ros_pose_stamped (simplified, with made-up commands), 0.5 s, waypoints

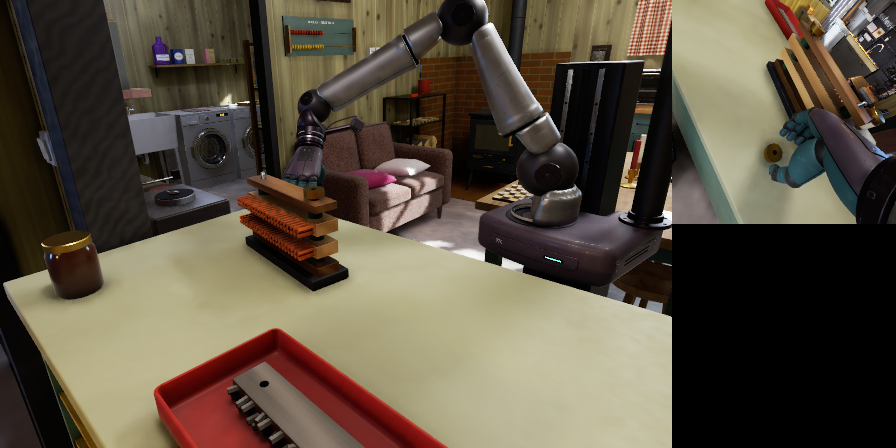R 450 -296 997, 0 0 -100, 74 67 0, 48, tips 14 15 124, 21 78 125, 5 78 125, -12 79 122, -27 81 110. Base. Camera 916 449 1294, -54 -77 -35, -81 59 -4
pose: {position: {x: 0.4500, y: -0.2960, z: 0.9966}, orientation: {x: -0.407, y: -0.913, z: -0.001, w: 0.002}}
gripper: {position: 0.0479}
thumb: {thumb_x: 0.0142, thumb_y: 0.0154, thumb_z: 0.1239}
index: {index_x: 0.0210, index_y: 0.0783, index_z: 0.1250}
middle: {middle_x: 0.0045, middle_y: 0.0783, middle_z: 0.1247}
ring: {ring_x: -0.0124, ring_y: 0.0789, ring_z: 0.1219}
little: {little_x: -0.0275, little_y: 0.0807, little_z: 0.1096}
base: {forward: 0.0000, left: 0.0000, turn_left: 0.000}

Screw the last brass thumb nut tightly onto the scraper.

pose: {position: {x: 0.4501, y: -0.2973, z: 0.9769}, orientation: {x: -0.404, y: -0.915, z: -0.001, w: 0.002}}
gripper: {position: 0.0457}
thumb: {thumb_x: 0.0154, thumb_y: 0.0156, thumb_z: 0.1239}
index: {index_x: 0.0210, index_y: 0.0782, index_z: 0.1260}
middle: {middle_x: 0.0043, middle_y: 0.0792, middle_z: 0.1247}
ring: {ring_x: -0.0124, ring_y: 0.0779, ring_z: 0.1219}
little: {little_x: -0.0274, little_y: 0.0803, little_z: 0.1095}
base: {forward: -0.0001, left: -0.0001, turn_left: -0.001}
